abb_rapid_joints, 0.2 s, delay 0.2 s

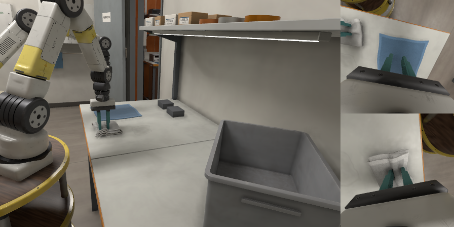R joints -9 21 -12 129 -10 30 -38, 465 -177 24, 0 0 -100, -70 71 0, 27. L joints -14 42 12 71 -17 72 -17, 669 -36 154, 0 0 -100, 72 70 0, 30. Camera -386 -834 473, 89 32 -33, 36 -93 6
T_ROB_R: MoveAbsJ [-8.8,20.5,-11.8,129.5,-10.2,30.0,-38.2], vmax, fine, tool0;
T_ROB_R: g_MoveTo 26.8;
T_ROB_L: MoveAbsJ [-14.1,42.2,11.7,70.9,-17.5,71.9,-16.8], vmax, fine, tool0;
T_ROB_L: g_MoveTo 29.6;

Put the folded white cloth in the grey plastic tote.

T_ROB_R: MoveAbsJ [-9.2,16.9,-11.6,128.5,-10.2,34.6,-38.3], vmax, fine, tool0;
T_ROB_R: g_MoveTo 9.4;
T_ROB_L: MoveAbsJ [-14.1,42.1,11.7,71.0,-17.5,71.8,-16.7], vmax, fine, tool0;
